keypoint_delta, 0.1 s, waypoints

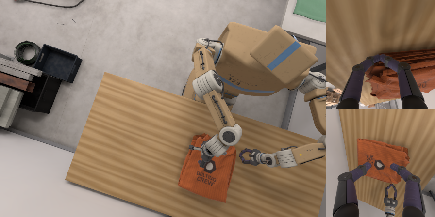R 192 921 -142, -7 95 -30, 21 31 93, 47, tips 0 -32 146, 0 31 147. L 495 1158 -179, -29 96 -5, -30 -14 -94, 0, tips 0 5 145, 0 -6 146. Base. Camera 1216, 0 99 10, 100 0 0

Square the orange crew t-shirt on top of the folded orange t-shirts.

R500500500500498496501501504t500500500i500500500 L503499498500501502500501502t500486493i500522488 B500500500
